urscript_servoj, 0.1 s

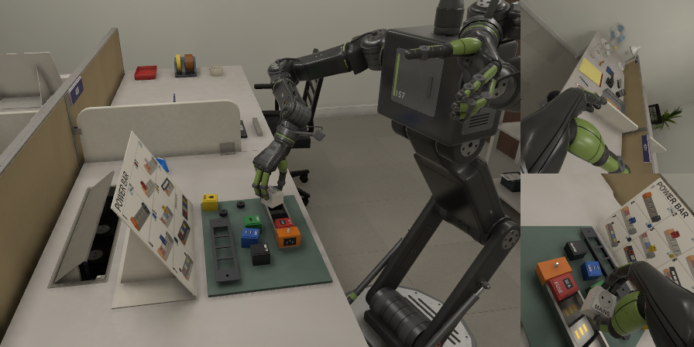R joints 63 49 -86 121 32 -65 65, 442 -126 119, 2 1 -100, 96 29 2, 41, tips 15 20 125, 24 75 125, 6 76 125, -10 43 56, -22 42 51. L joints 15 125 14 140 -119 78 15, 421 368 558, 99 -6 -14, -1 -94 34, 96, tips 15 12 123, 21 -106 124, 4 -106 125, -13 -107 122, -28 -104 102. Torso joints 440. Base. Camera 929 848 734, -37 -81 -46, -90 43 -1
servoj([1.0928, 0.8539, -1.5048, 2.1156, 0.5536, -1.1420, 1.1412]) # right
rq_move(146) # right
set_thumb([0.015, 0.020, 0.125]) # right
set_index([0.024, 0.075, 0.125]) # right
set_middle([0.006, 0.076, 0.125]) # right
set_ring([-0.010, 0.043, 0.056]) # right
set_little([-0.022, 0.042, 0.051]) # right
servoj([0.2583, 2.1733, 0.2452, 2.4357, -2.0748, 1.3540, 0.2658]) # left
rq_move(0) # left
set_thumb([0.015, 0.012, 0.123]) # left
set_index([0.021, -0.106, 0.124]) # left
set_middle([0.004, -0.106, 0.125]) # left
set_ring([-0.013, -0.107, 0.122]) # left
set_little([-0.028, -0.104, 0.102]) # left
set_torso([0.440])
set_base([0.000, 0.000, 0.0000])

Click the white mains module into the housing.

servoj([1.0238, 0.7019, -1.4612, 2.1400, 0.4269, -1.5142, 1.4882]) # right
rq_move(188) # right
set_thumb([0.017, 0.041, 0.120]) # right
set_index([0.023, 0.064, 0.123]) # right
set_middle([0.006, 0.066, 0.122]) # right
set_base([0.000, 0.000, -0.0001])
